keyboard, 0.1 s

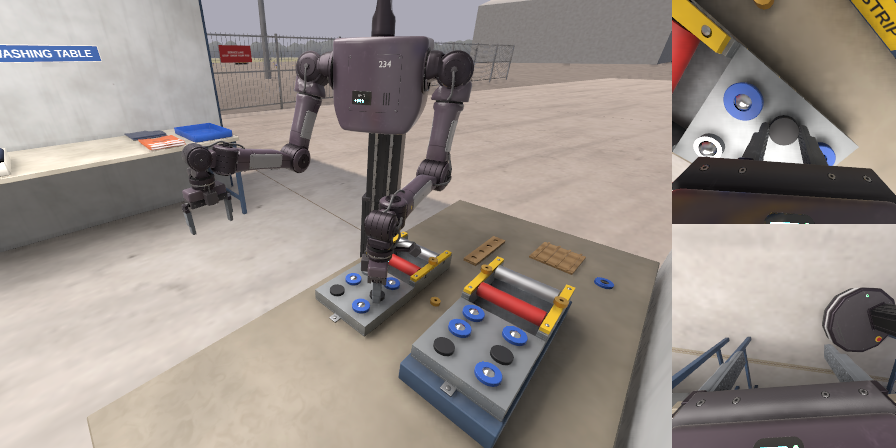R -385 454 840, 0 100 0, 70 0 72, 110. L 109 569 651, 1 100 0, -20 0 -98, 40. Base. Camera 619, 0 48 88, 100 0 0

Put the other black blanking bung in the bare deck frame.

L> z13
